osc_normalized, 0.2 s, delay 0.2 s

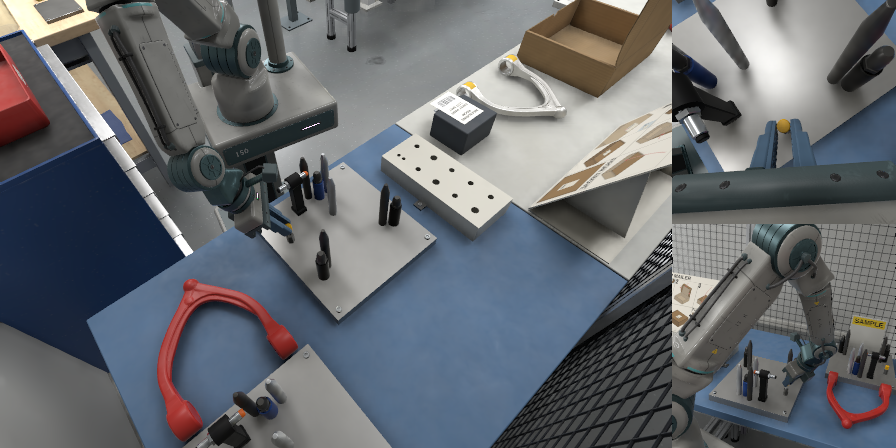R 477 -72 82, 15 48 -86, 95 -31 0, 14. Camera 934 -163 711, -53 24 -81, 47 88 -4

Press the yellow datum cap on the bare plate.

[0.001, -0.001, -0.027, 0.000, 0.000, 0.000, 1.00]
